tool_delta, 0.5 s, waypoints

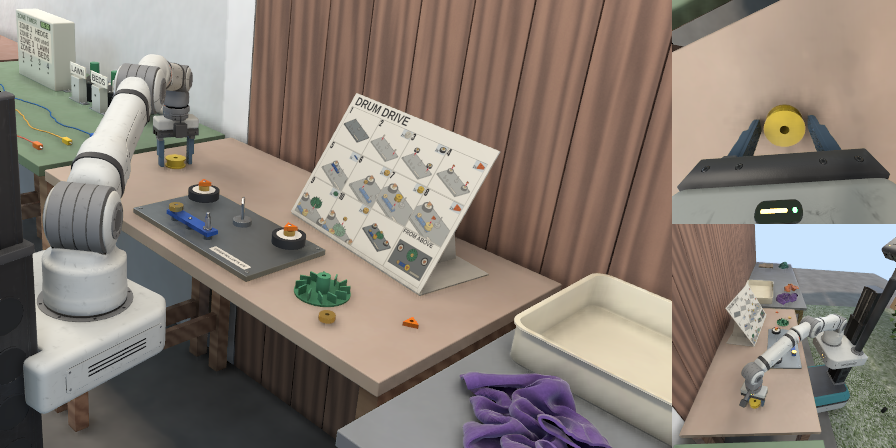R -359 704 1966, 1 100 0, 86 -1 50, 67. Camera 706, 4 39 92, 99 -11 0

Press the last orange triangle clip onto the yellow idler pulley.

R501500500500501500453
